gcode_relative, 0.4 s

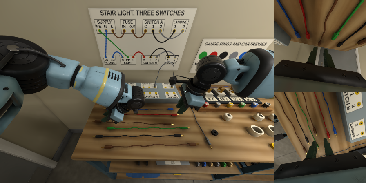R 465 -196 115, 5 13 -99, 99 -13 3, 23. L 458 160 57, 2 73 -68, -100 3 1, 23. Base. Head 0 42. Camera 195 0 463, 74 0 -67, 0 -100 0

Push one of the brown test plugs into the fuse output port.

T1 G91 G1 X-14.4 Y4.5 Z-1.8 A-2.1 B1.8 C4.5 S23.5
T2 G91 G1 X-0.4 Y0.1 Z-0.5
